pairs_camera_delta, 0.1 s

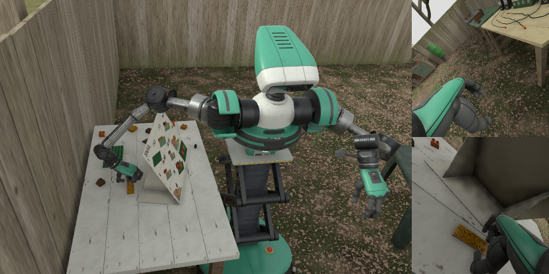R -355 211 1425, -6 84 55, 97 -7 21, 28, tips 16 17 106, 16 76 107, 6 44 74, -10 40 66, -21 39 60. L 524 236 1027, -6 83 55, -18 -55 81, 53, tips 15 -13 124, 24 -81 126, 6 -81 125, -10 -40 66, -21 -39 60. Base. Camera 1001, 5 -83 -55

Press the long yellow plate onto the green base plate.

R: position x=-1 y=+4 z=+4 thumb thumb_x=+0 thumb_y=+0 thumb_z=+0 index index_x=+0 index_y=+0 index_z=+0 middle middle_x=+0 middle_y=+0 middle_z=+0 ring ring_x=+0 ring_y=+0 ring_z=+1 little little_x=+0 little_y=+0 little_z=+0 | L: position x=+0 y=+0 z=+0 grip=-1 thumb thumb_x=+0 thumb_y=+0 thumb_z=+0 index index_x=+0 index_y=+0 index_z=+0 middle middle_x=+0 middle_y=+0 middle_z=+0 ring ring_x=+0 ring_y=+0 ring_z=+0 little little_x=+0 little_y=+0 little_z=+0
